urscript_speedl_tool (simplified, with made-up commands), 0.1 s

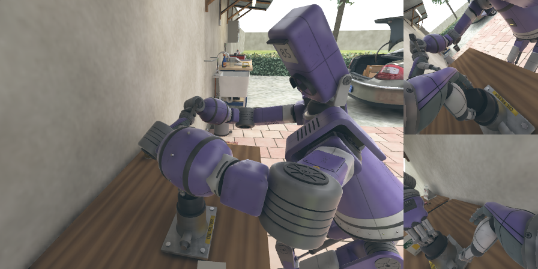R -92 372 667, 21 65 -73, -96 0 -28, 75, tips 15 2 125, 21 92 126, 4 92 125, -12 93 122. L -41 400 498, 0 100 -1, -40 -1 -91, 38, tips 6 -21 123, 24 -75 126, 4 -73 125, -12 -68 122. Base. Camera 1428, -1 42 91, 100 1 0

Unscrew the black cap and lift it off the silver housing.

right: speedl(in_tool([0.000, 0.000, 0.000, 0.00, 0.00, 0.00]), a=5)
right: rq_move(56)
right: set_thumb([0.000, 0.000, 0.000])
right: set_index([0.000, 0.000, 0.000])
right: set_middle([0.000, 0.000, 0.000])
right: set_ring([0.000, 0.000, 0.000])
left: speedl(in_tool([-0.002, 0.003, 0.002, 0.05, 0.06, -1.93]), a=5)
left: rq_move(193)
left: set_thumb([0.011, -0.019, 0.001])
left: set_index([-0.002, 0.010, 0.000])
left: set_middle([0.000, 0.000, 0.000])
left: set_ring([0.000, 0.000, 0.000])
set_base([0.000, 0.000, 0.00])
